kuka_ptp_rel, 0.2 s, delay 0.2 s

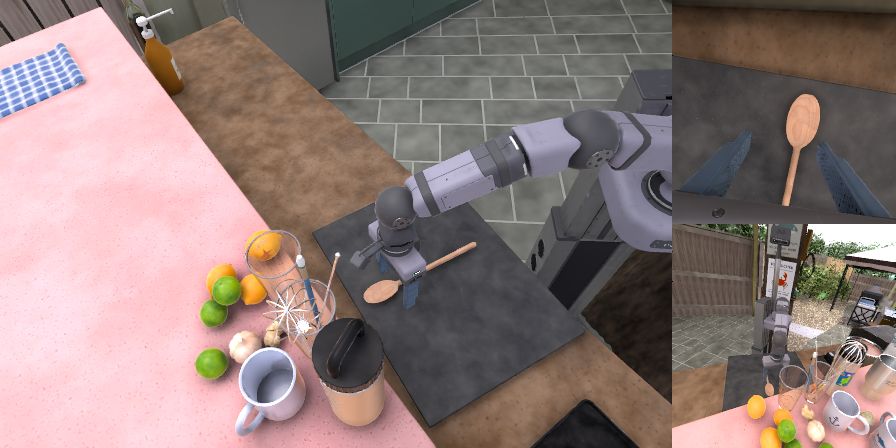R joints 72 60 49 0 71 -17, 233 -542 69, 0 2 -100, -82 -57 -1, 85. Torso joints 879. Camera 677 -540 928, -56 -14 -81, -11 99 -10

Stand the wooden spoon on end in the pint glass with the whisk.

PTP_REL {A1 0.60, A2 0.60, A3 -1.28, A4 0.47, A5 -0.20, A6 -0.22}
